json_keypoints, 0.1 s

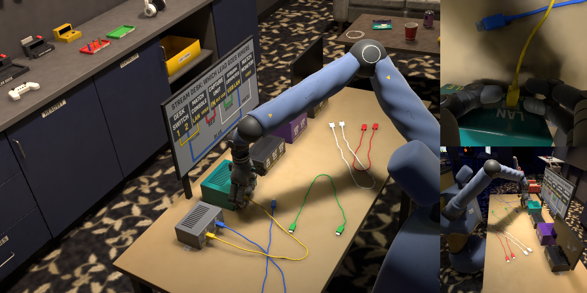R 681 173 834, 2 0 -100, -42 91 0, 29, tips 0 -27 158, 15 25 160, -15 26 160. Base. Camera -437 959 2022, 69 -44 -57, -61 -78 -13
{"arm": {"points": [678.6, 172.0, 954.0, 691.4, 150.2, 834.1, 670.4, 195.0, 833.9], "thumb": [0.0, -26.6, 158.5], "index": [15.2, 25.1, 159.8], "middle": [-15.2, 25.5, 159.9]}, "base": [0.0, 0.0, 0.000]}

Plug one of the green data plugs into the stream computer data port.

{"arm": {"points": [676.4, 171.6, 956.8, 689.2, 150.0, 836.9, 668.4, 194.4, 836.7], "thumb": [0.0, -26.5, 158.5], "index": [15.2, 24.9, 159.7], "middle": [-15.2, 25.3, 159.8]}}
